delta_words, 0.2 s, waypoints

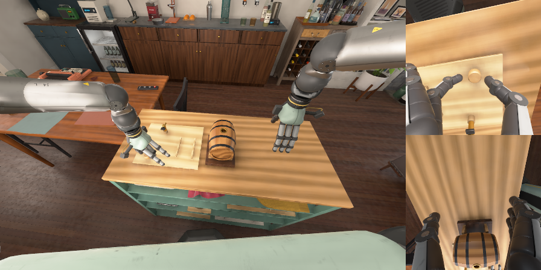R 296 432 365, 0 100 0, -11 0 -99, 126, tips 0 -75 145, 23 74 147, 0 74 147, -23 74 147. L -258 557 349, 0 100 0, -94 0 35, 41, tips 0 30 145, 23 -101 130, 0 -28 147, -23 -101 130. Base. Camera 606, 0 77 64, 100 0 0

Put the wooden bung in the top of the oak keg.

R right 0t500500500i500500500m500500500r500500500 L down 12 tipaway 0t500500500i500498499m500499500r500498499 B500500500
